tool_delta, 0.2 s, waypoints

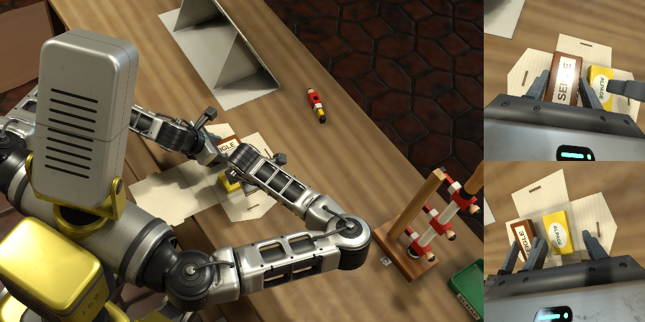R 124 1222 726, 9 93 35, 47 27 -84, 66. L 70 1243 823, 60 72 34, 50 -1 -87, 57. Base. Camera 1284, 8 84 53, 100 -10 0

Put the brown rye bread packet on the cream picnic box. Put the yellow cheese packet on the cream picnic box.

R496522499515506504460 L488506514500500500512 B499500500
